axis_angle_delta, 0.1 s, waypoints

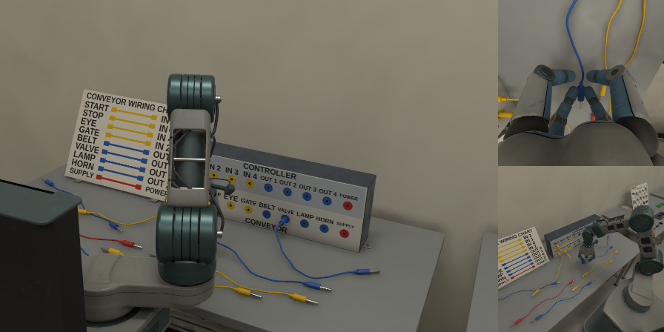R 468 2 878, 0 0 -100, -70 71 0, 27, tips 0 -26 158, 26 0 158, 0 20 159, -19 0 159. Base. Camera -749 -604 1625, 86 33 -38, 37 -93 5

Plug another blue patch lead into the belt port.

position: 1.8 -2.1 0.9; rotation: 0.00 0.00 -1.00 6.5; gripper: 1.3; thumb: 0.0 0.0 0.0; index: 0.1 0.0 0.0; middle: 0.0 -1.4 -0.7; ring: 1.4 0.0 -0.7
base: 0.0 0.0 0.0
